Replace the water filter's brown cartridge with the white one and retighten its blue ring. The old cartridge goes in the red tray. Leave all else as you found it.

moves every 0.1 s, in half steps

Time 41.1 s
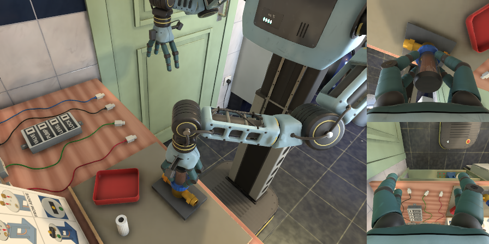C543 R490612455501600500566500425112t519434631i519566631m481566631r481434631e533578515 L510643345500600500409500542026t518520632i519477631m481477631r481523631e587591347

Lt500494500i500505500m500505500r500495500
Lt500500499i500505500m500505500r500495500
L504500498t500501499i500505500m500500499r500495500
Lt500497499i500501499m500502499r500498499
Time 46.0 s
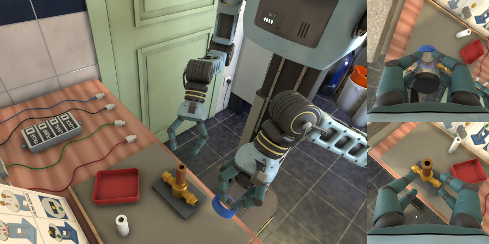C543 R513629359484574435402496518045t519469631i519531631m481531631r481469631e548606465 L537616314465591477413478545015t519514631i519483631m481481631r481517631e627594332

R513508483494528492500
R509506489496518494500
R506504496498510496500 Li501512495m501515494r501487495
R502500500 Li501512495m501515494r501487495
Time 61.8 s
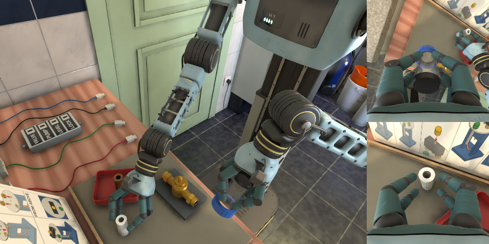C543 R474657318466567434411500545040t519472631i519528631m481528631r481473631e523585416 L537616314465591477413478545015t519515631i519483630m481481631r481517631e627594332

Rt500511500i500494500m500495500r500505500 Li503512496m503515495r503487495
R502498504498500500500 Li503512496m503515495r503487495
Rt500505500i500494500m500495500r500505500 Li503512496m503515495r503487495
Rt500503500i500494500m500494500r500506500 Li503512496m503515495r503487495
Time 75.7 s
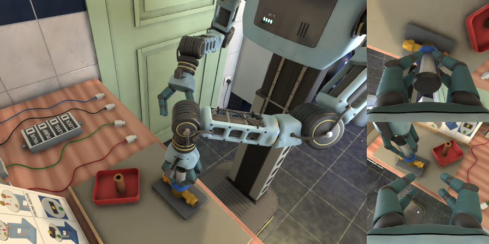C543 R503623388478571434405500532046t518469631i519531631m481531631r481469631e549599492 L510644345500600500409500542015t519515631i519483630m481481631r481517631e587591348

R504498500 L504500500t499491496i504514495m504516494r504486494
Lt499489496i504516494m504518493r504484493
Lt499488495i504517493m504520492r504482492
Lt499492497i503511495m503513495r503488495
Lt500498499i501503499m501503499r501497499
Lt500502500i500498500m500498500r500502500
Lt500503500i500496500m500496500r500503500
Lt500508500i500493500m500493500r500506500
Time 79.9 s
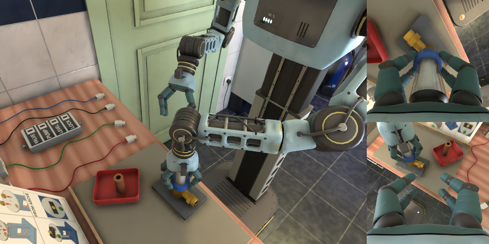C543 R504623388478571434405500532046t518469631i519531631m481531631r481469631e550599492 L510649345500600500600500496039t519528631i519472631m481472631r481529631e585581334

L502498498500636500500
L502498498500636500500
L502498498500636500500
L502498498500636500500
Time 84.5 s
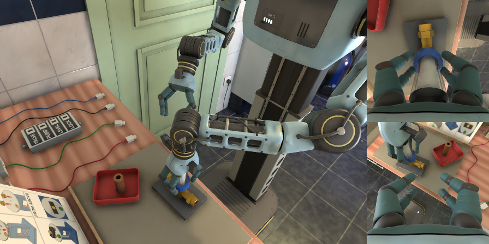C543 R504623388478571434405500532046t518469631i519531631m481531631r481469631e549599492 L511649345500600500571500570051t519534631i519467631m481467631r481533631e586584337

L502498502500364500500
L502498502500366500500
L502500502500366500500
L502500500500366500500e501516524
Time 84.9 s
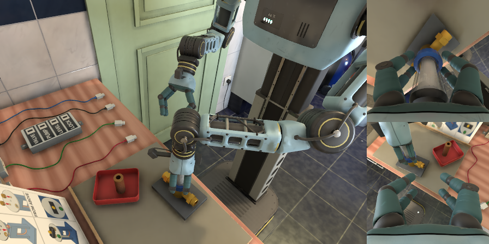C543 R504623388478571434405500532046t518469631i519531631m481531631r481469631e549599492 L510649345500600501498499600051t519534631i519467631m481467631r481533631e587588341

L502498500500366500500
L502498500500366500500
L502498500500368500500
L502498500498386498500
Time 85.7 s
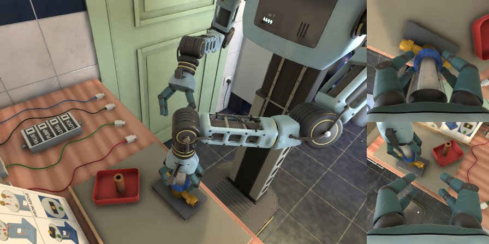C543 R504623388478571434405500532046t518469631i519531631m481531631r481469631e549599492 L510649345500600500406500533051t519534631i519467631m481467631r481533631e587592349

hold
hold
Lt499495500i500505500m500505500r500495500
L502500500500504500500
L502500500500518500500t500495500i500505500m500505500r500495500e499494488
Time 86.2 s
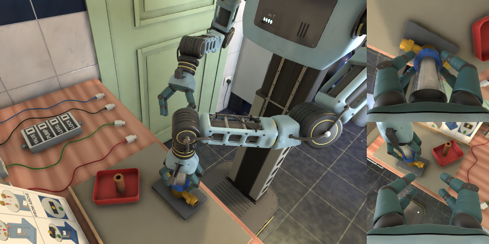C543 R504623388478571434405500532046t518469631i519531631m481531631r481469631e549599492 L510649345500600500406500533045t518530631i519470631m481469631r481531631e587592349

L502500500500538500500t500499500i500505500m500501500r500501500
L502500500500562502500t500499500i500502500m500502500r500498500
L504500500500584502500t500494499i500508499m500508499r500492499
L502500500500606500500t500490498i500514497m500515497r500485497
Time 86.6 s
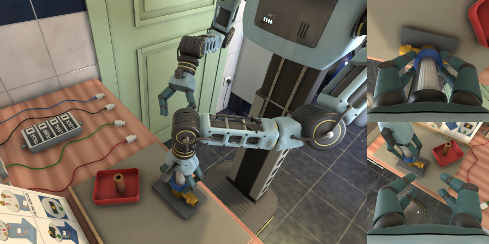C543 R504623388478571434405500532046t518469631i519531631m481531631r481469631e549599492 L510649345500600500421500561042t519529631i519471631m481471631r481531631e587591346

L502500500500622500500t500488497i500517496m500517496r500482496
L502500500500630500500
L504500500500634502500e498480468
L504500500500636502500
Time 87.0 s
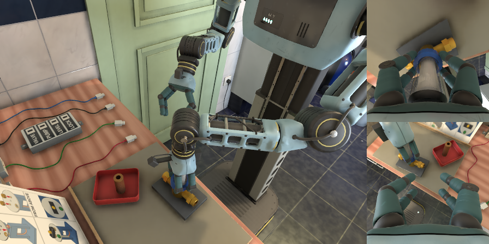C543 R504623388478571434405500532046t518469631i519531631m481531631r481469631e549599492 L510650345500600500483500599039t519528631i519472631m481472631r481529631e587588342

L504500500500636500500
L504500500500634500500
L504500500500634500500
L504500500500634500500
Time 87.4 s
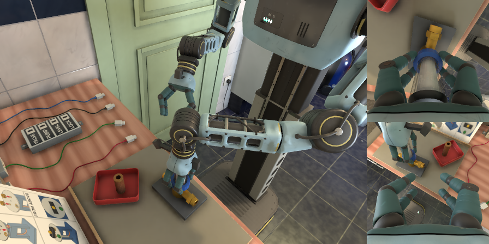C543 R504623388478571434405500532046t518469631i519531631m481531631r481469631e550599492 L510650345500600500559500580039t519528631i519472631m481471631r481529631e586585338

L504500498500636500500e493478476
L504500498500636500500
L504500498500636500500
L504500498500634500500
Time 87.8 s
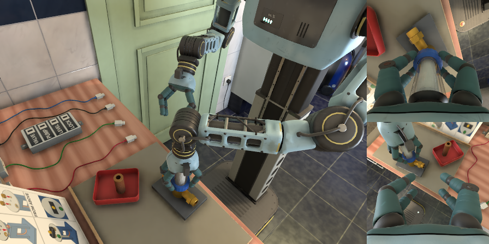C543 R504623388478571434405500532046t518469631i519531631m481531631r481469631e549599492 L510650345500600500599500512039t519528631i519472631m481471631r481529631e585581334

L502500498500634500500
L502500498500634500500
L502500498500636500500
L502500498500636500500e491476486
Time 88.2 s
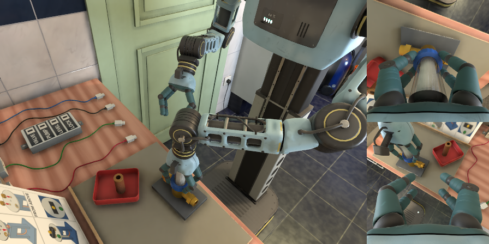C543 R504623388478571434405500532046t518469631i519531631m481531631r481469631e549599492 L510650345500600500578500437039t519527631i519472631m481471631r481529631e584578332

L502500498500636500500
L502500498500634500500
L502500500500634500500
L502500500500634500500
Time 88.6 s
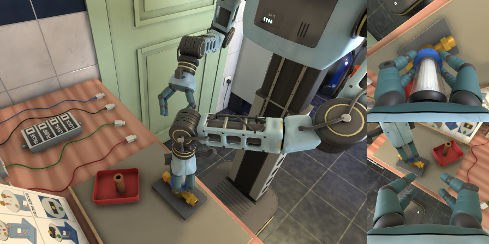C543 R504623388478571434405500532046t518469631i519531631m481531631r481469631e549599492 L511650345500600500509500400039t519527631i519472631m481471631r481529631e583575330

L502500500500636500500
L502500500500636502500
L502500500500636502500i501517495m501517495r501484496
L502500500500636502500e492480492
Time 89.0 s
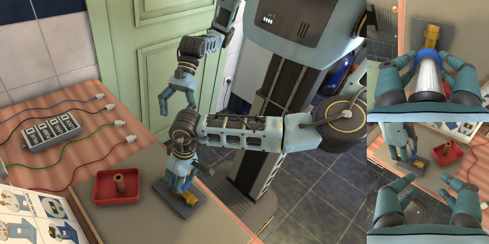C543 R504623388478571434405500532046t518469631i519531631m481531631r481469631e549599492 L511650345500600501434500425039t519527631i519472631m481471631r481529631e582573328

L502498500498632500500
L502500500498614500500
L502500500500590500500
L502498500500556500500
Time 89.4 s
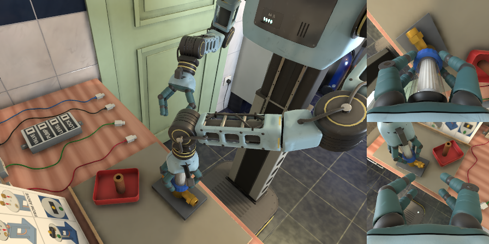C543 R504623388478571434405500532046t518469631i519531631m481531631r481469631e550599492 L510650345500600500401500485039t519528631i519472631m481472631r481529631e581570328

L502498500500528500500
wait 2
Li501516495m501516496r501484496
hold
Lt500495499i501508498m501508498r501492498
Lt500501500i500500501m500501500r500501500
Lt500502500i500498500m500498500r500502500
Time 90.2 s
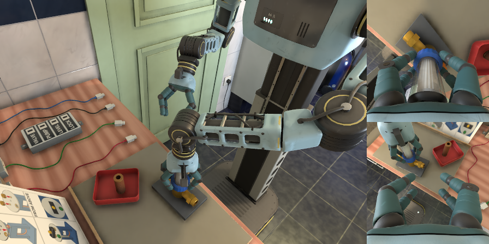C543 R504623388478571434405500532046t518469631i519531631m481531631r481469631e550599492 L510650345500600500400500497042t519529631i519471631m481470631r481530631e581570328

L502498500500498500500t500504500i500496500m500496500r500504500
L502500500500490500500m500496500
L502500502500474500500t500503500r500503500
L502500502500450500500i500498500m500499500r500501500
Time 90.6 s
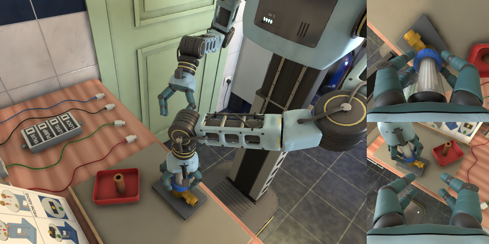C543 R504623388478571434405500532046t518469631i519531631m481531631r481469631e550599492 L510650345500600500401500488049t519533631i519468631m481467631r481533631e581570328

L502498502500426500500
L504498500500404500500
L504498500500386500500
L502500500500374500500t499501500e504510504
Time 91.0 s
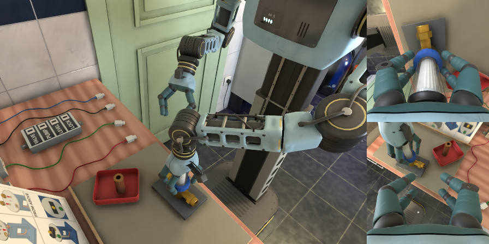C543 R504623388478571434405500532046t518469631i519531631m481531631r481469631e550599492 L510650345500600500424500435050t519533631i519467631m481467631r481533631e582572328

L502500502500368500500
L502498502500366500500
L502498502500366500500
L502498500500366500500
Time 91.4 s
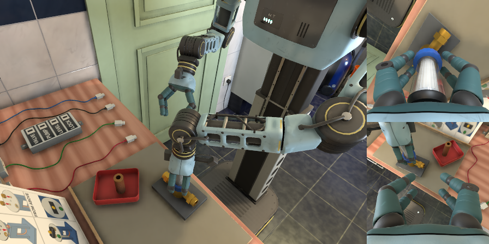C543 R504623388478571434405500532046t518469631i519531631m481531631r481469631e549599492 L511650345500600500493500400051t518534631i519467631m481467631r481533631e583574329

L502500500500366500500
L502498500500364500500
L502498500500364500500e505514510
L502498500500366500500
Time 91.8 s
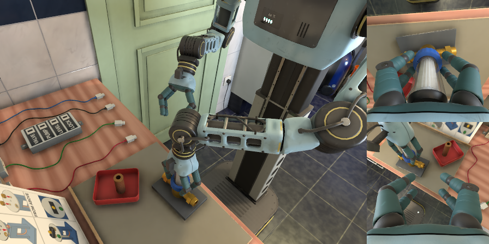C543 R504623388478571434405500532046t518469631i519531631m481531631r481469631e549599492 L510650345500600500567500426051t518534631i519467631m481467631r481533631e584577331

L502500500500366500500
L502500502500366500500
L502500502500366500500
L502498500500366500500e505516512
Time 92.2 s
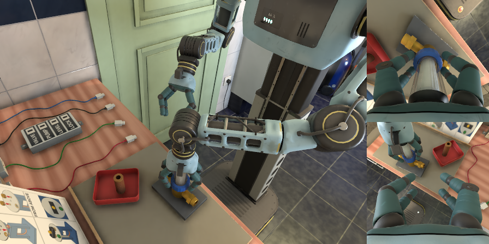C543 R504623388478571434405500532046t518469631i519531631m481531631r481469631e549599492 L510650345500600500600500497051t518534631i519467631m481467631r481533631e585580333

L502498500500366500500
L502498500500364500500
L502498500500364500500
L502498500500366500500
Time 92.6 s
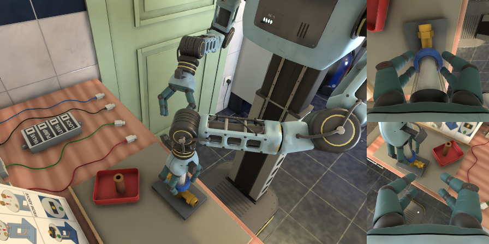C543 R504623388478572434405500532046t518469631i519531631m481531631r481469631e549599492 L510650345500600501571499570051t518534631i519467631m481467631r481533631e586583336

L504498502500366500500
L504500502500366500500e505516520
L502500500498366500500
L502498500498366500500
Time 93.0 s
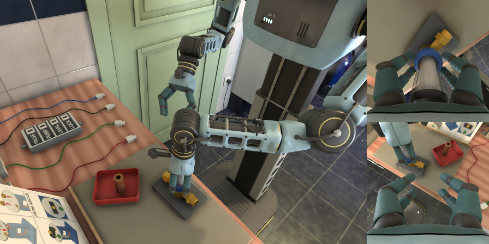C543 R504623388478571434405500532046t518469631i519531631m481531631r481469631e549599492 L510649345500600501499499600051t518534631i519467631m481467631r481533631e587587340

L502500500500366500500
L502498500500364500500
L502500502500366500500e501516528
L502500502500376500500
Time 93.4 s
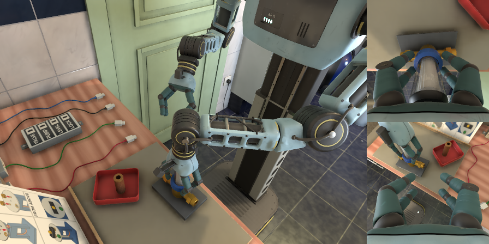C543 R504623388478571434405500532046t518469631i519531631m481531631r481469631e549599492 L510650345500600501428499569051t518534631i519467631m481467631r481533631e587590345

L502498500498396500500
L502498500498426500500
L502498500500460500500
L504500502500484500500
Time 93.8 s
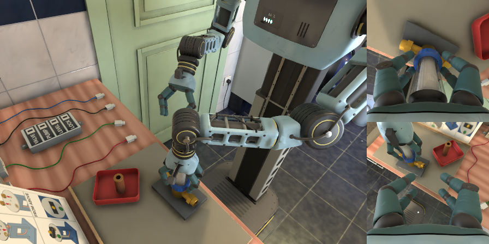C543 R504623388478571434405500532046t518469631i519531631m481531631r481469631e549599492 L510649345500600500406500534051t518534631i519467631m481467631r481533631e587591348

hold
L502498500
hold
Lt500495500i500505500m500505500r500495500
hold
L502500500500504500500t500495500i500505500m500505500r500495500
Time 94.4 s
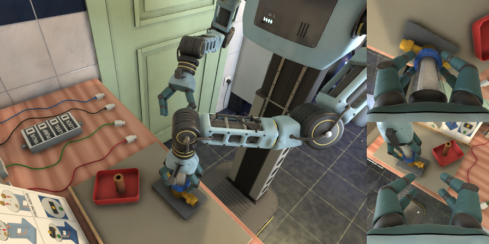C543 R504623388478571434405500532046t518469631i519531631m481531631r481469631e549599492 L510649345500600500406500533045t518531631i519470631m481469631r481531631e587592348

L502500500500518500500t500498500i500505500m500499500r500501500
L502500500500536500500i500503500m500503500r500497500
L502500500500562500500t500494499i500510498m500510498r500490498
L502500500500584500500t500490498i500516496m500517496r500483496
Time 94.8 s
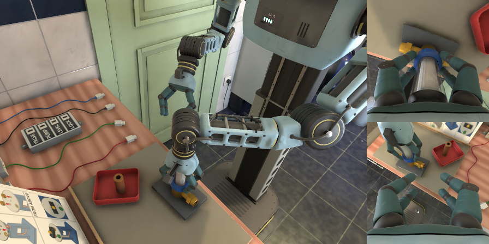C543 R504623388478571434405500532046t518469631i519531631m481531631r481469631e549599492 L510650345500600500414500550042t518529631i519471631m481470631r481530631e587591347

L502500500500606500500t500489497i500517495m500518495r500482495e498484470
L502500502500622502500m500517496r500483496
L504500500500632502500
L504500500500634500500
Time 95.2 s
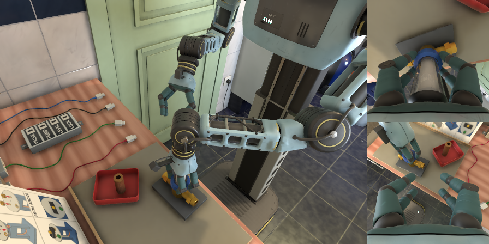C543 R504623388478571434405500532046t518469631i519531631m481531631r481469631e549599492 L510650345500600500465500594039t519528630i519472631m481471631r481529631e587588342

L504500500500634500500
L504500500500634500500
L504500500500636500500e495478474
L504500500500636500500
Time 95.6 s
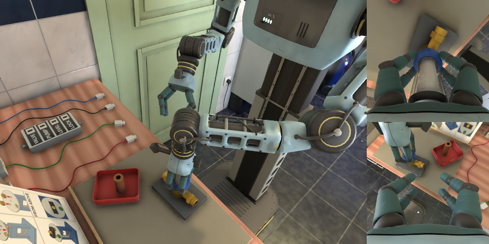C543 R503623388478571434405500532046t518469631i519531631m481531631r481469631e549599492 L510650345500600500543500590039t519528630i519472631m481472631r481529631e586585338

L504500500500636500500
L504500498500634500500
L504500498500634500500
L504500498500636500500
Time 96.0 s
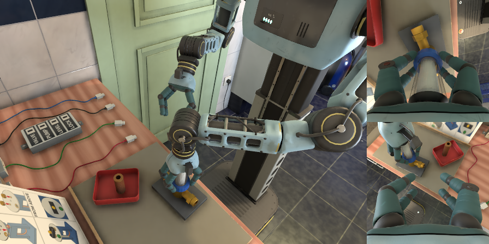C543 R504623388478571434405500532046t518469631i519531631m481531631r481469631e549599492 L510650345500600500595500532039t519528630i519472631m481472631r481529631e585582335

L504500498500636500500e493476482
L502500498500636500500
L502500498500634500500
L502500498500634500500
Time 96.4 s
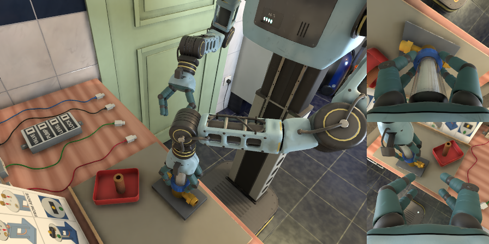C543 R504623388478571434405500532046t518469631i519531631m481531631r481469631e549599492 L510650345500600500588500453039t519528630i519472631m481471631r481529631e584578332

L502500498500636500500
L502500498500636500500
L502500498500636500500
L502500498500636500500
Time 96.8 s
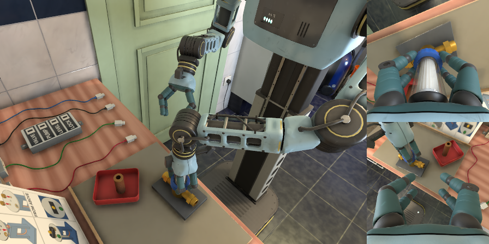C543 R504623388478571434405500532046t518469631i519531631m481531631r481469631e549599492 L511650345500600500527500404039t519528630i519472631m481471631r481529631e583576330

L502500500500636500500e491478488
L502500500500630500500
L502500500500604500500
L502500500500576500500
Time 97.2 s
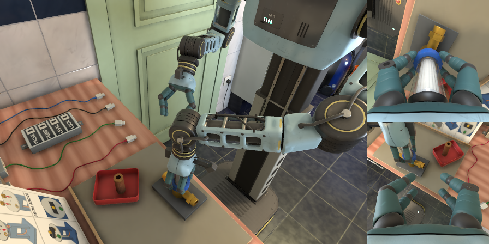C543 R504623388478572434405500532046t518469631i519531631m481531631r481469631e549599492 L511650345500600500454500411039t519528630i519472631m481471631r481529631e582573329

L502498500500556500500
L502500500500548500500
L502500500500546500500
L502500500500544502500
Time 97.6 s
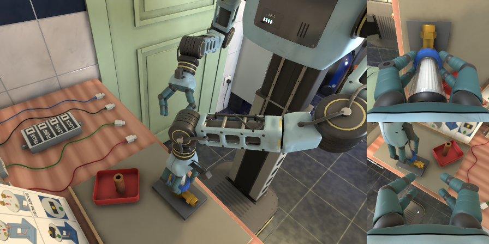C543 R504623388478571434405500532046t518469631i519531631m481531631r481469631e549599492 L511650345500600500428500431039t519528630i519472631m481471631r481529631e582572328

L502500500500544502500
L502498500500544500500
L502498500500544500500
L502500500500544500500
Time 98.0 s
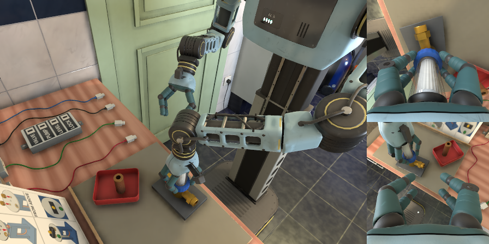C543 R504623388478571434405500532046t518469631i519531631m481531631r481469631e549599492 L510650345500600501412500452039t519528630i519472631m481471631r481529631e582571328

L502500502498546500500
L502500502498548500500
L502500502500554500500
L502500500500558502500
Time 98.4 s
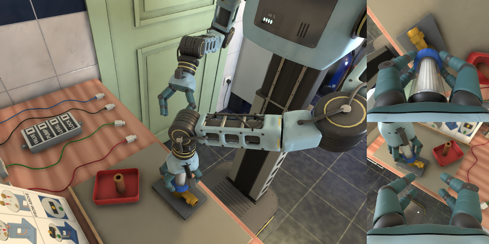C543 R504623388478571434405500532046t518469631i519531631m481531631r481469631e549599492 L510650345500600500402500479039t519528630i519472631m481471631r481529631e581570328

L502500500500544502500
L502498500500526500500
hold
L502500502500502500500
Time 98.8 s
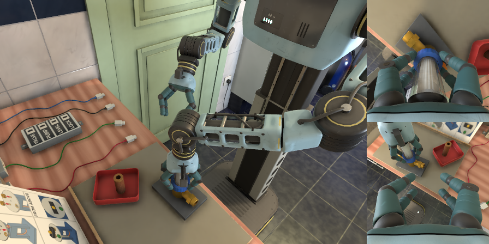C543 R504623388478571434405500532046t518469631i519531631m481531631r481469631e549599492 L510650345500600500400500499039t519528630i519472631m481471631r481529631e581570328

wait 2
Lt500496499i500508498m500509498r500492498
Lt500499500i500499500m500499500r500499500
L502498500500498500500t500502500i500498500m500498500r500502500
L502498500500496500500t500504500i500496500m500496500r500504500
L502500500500484500500t500503500
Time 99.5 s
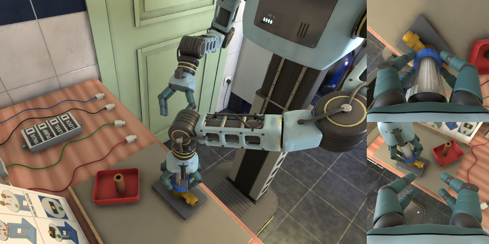C543 R504623388478571434405500532046t518469631i519531631m481531631r481469631e549599492 L510650345500600500400500498044t519530630i519470631m481469631r481531631e581570328

L502500500500468500500e496498502
L502498502500444500500i500498500r500501500
L502498500500426500500t500501500i500498500
L502498500500406500500
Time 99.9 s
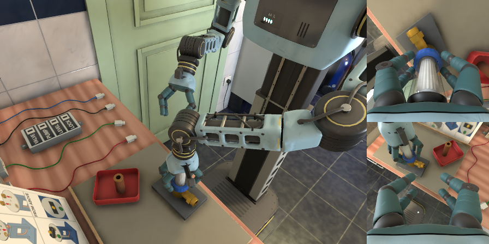C543 R504623388478571434405500532046t518469631i519531631m481531631r481469631e550599492 L510650345500600500405500470049t519532630i519467631m481467631r481533631e581570328

L504500500500392500500
L502498502500384500500
L502498502500382500500
L502498502500382500500t500501500
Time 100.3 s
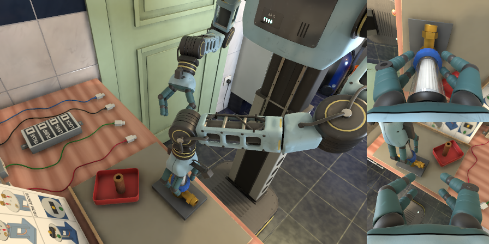C543 R504623388478571434405500532046t518469631i519531631m481531631r481469631e550599492 L510650345500600500443500418050t519533630i519467631m481467631r481533631e582573329

L502498500500382500500t500501500e502508504
L502500500500382500500t500501500
L502500500500382500500t500500501
L502500500500380500500
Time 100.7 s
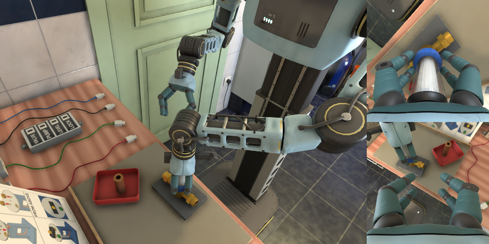C543 R504623388478571434405500532046t518469631i519531631m481531631r481469631e549599492 L510650345500600500510500401051t519534631i519467631m481467631r481533631e583575330

L502498500500384500500
L502498500500398500500
L502498500500420500500
L502500502500450500500
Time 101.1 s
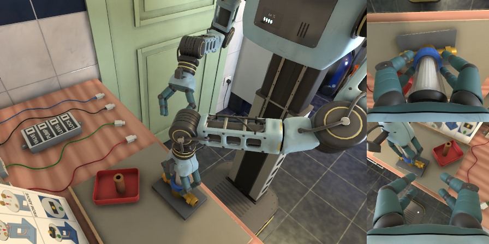C543 R504623388478571434405500532046t518469631i519531631m481531631r481469631e549599492 L510650345500600500566500425051t519533631i519467631m481467631r481533631e584577331

hold
hold
hold
hold
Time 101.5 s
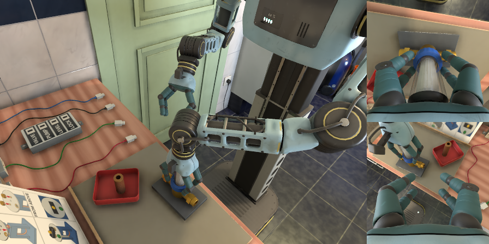C543 R504623388478571434405500532046t518469631i519531631m481531631r481469631e549599492 L510650345500600500574500432051t519533631i519467631m481467631r481533631e584578331

L504498500500504500500t500495500i500505500m500505500r500495500
L502500500500510500500
L502500500500522500500t500495500i500505500m500505500
L502502500500534500500t500499500i500499500m500499500r500496500
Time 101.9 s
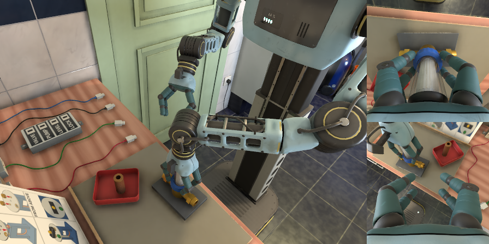C543 R504623388478571434405500532046t518469631i519531631m481531631r481469631e549599492 L510650345500600500568500427044t519529631i519469631m481470631r481530631e584578331

L502502500500542500500t500494499i500509499m500509499r500492499
L502502500500546500500t500482495i500526492m500526492r500475492
L502502502500546502500t500473490i500541482m500541482r500461483
L502502502500546502500t499471488i500543478m500543478r500458479
